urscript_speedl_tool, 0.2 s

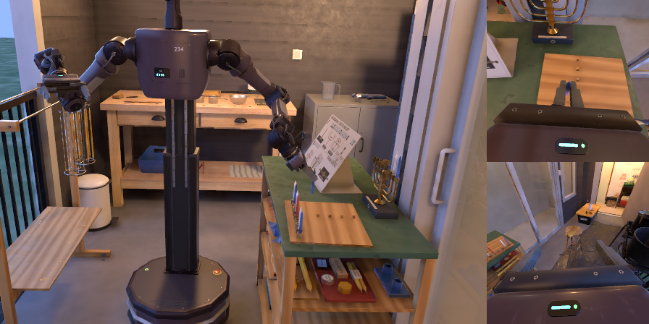R -553 270 1358, 53 34 -78, -82 -3 -57, 110. L 290 571 1507, 70 72 -4, -5 0 -100, 8. Base. Camera 725, 1 33 95, 100 -4 0

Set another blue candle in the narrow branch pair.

speedl(in_tool([0.001, -0.001, 0.001, 0.00, 0.00, 0.00]), a=5) # right
rq_move(0) # right
speedl(in_tool([0.212, -0.014, 0.082, -0.05, 0.02, 0.01]), a=5) # left
rq_move(238) # left
set_base([0.000, 0.000, 0.00])
